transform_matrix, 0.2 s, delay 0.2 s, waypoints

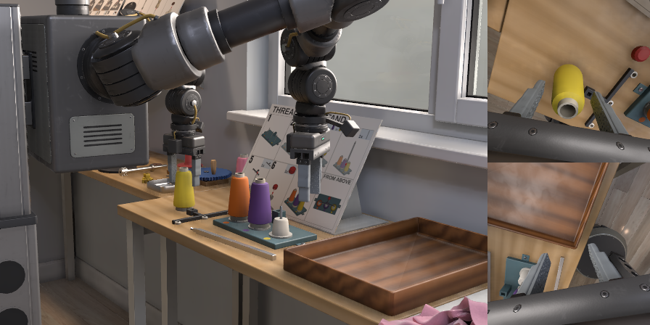R 432 -259 167, 0 0 -100, -79 -62 0, 60. L 417 304 82, 0 0 -100, 38 -92 0, 72. Base. Camera -324 -1345 482, 48 86 -19, 87 -49 1
right matrix: 0.615 -0.788 0.003 0.432 -0.788 -0.615 0.000 -0.259 0.002 -0.002 -1.000 0.167; gripper: 0.060
left matrix: 0.923 0.384 0.001 0.417 0.384 -0.923 0.000 0.304 0.001 0.001 -1.000 0.082; gripper: 0.072
base: 0.000 0.000 0.000

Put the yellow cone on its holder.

right matrix: 0.611 -0.791 -0.003 0.432 -0.791 -0.611 -0.002 -0.259 0.000 0.003 -1.000 0.168
left matrix: 0.923 0.386 -0.002 0.416 0.386 -0.923 -0.002 0.305 -0.003 0.001 -1.000 0.081; gripper: 0.014
